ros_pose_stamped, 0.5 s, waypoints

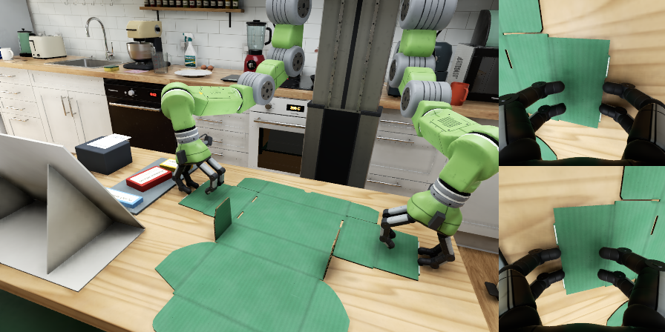R 525 -255 870, 1 26 -96, 2 96 27, 50, tips 18 -35 132, 18 31 130, -18 31 130, -18 -34 132. L 533 253 869, -1 -27 -96, 1 96 -27, 50, tips 18 35 132, 18 -31 130, -18 -31 130, -18 34 132. Base. Camera 1143 163 1309, -82 -37 -44, -43 90 3
right_pose: {position: {x: 0.5253, y: -0.2549, z: 0.8700}, orientation: {x: 0.008, y: 0.991, z: 0.134, w: 0.003}}
right_gripper: {position: 0.0502}
right_thumb: {thumb_x: 0.0184, thumb_y: -0.0353, thumb_z: 0.1318}
right_index: {index_x: 0.0184, index_y: 0.0308, index_z: 0.1302}
right_middle: {middle_x: -0.0184, middle_y: 0.0308, middle_z: 0.1302}
right_ring: {ring_x: -0.0184, ring_y: -0.0342, ring_z: 0.1315}
left_pose: {position: {x: 0.5332, y: 0.2528, z: 0.8690}, orientation: {x: -0.007, y: -0.991, z: 0.135, w: 0.003}}
left_gripper: {position: 0.0502}
left_thumb: {thumb_x: 0.0183, thumb_y: 0.0352, thumb_z: 0.1317}
left_index: {index_x: 0.0184, index_y: -0.0310, index_z: 0.1303}
left_middle: {middle_x: -0.0184, middle_y: -0.0310, middle_z: 0.1303}
left_ring: {ring_x: -0.0184, ring_y: 0.0344, ring_z: 0.1315}
base: {forward: 0.0000, left: 0.0000, turn_left: 0.000}

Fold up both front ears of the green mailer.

right_pose: {position: {x: 0.5249, y: -0.2442, z: 0.8899}, orientation: {x: 0.008, y: 0.999, z: 0.052, w: 0.002}}
right_gripper: {position: 0.0352}
right_thumb: {thumb_x: 0.0184, thumb_y: -0.0270, thumb_z: 0.1289}
right_index: {index_x: 0.0184, index_y: 0.0311, index_z: 0.1303}
right_middle: {middle_x: -0.0184, middle_y: 0.0311, middle_z: 0.1303}
right_ring: {ring_x: -0.0184, ring_y: -0.0280, ring_z: 0.1297}
left_pose: {position: {x: 0.5319, y: 0.2413, z: 0.8887}, orientation: {x: -0.008, y: -0.999, z: 0.052, w: 0.003}}
left_gripper: {position: 0.0352}
left_thumb: {thumb_x: 0.0183, thumb_y: 0.0267, thumb_z: 0.1296}
left_index: {index_x: 0.0184, index_y: -0.0311, index_z: 0.1307}
left_middle: {middle_x: -0.0184, middle_y: -0.0311, middle_z: 0.1307}
left_ring: {ring_x: -0.0184, ring_y: 0.0280, ring_z: 0.1296}
base: {forward: 0.0000, left: -0.0002, turn_left: 0.000}
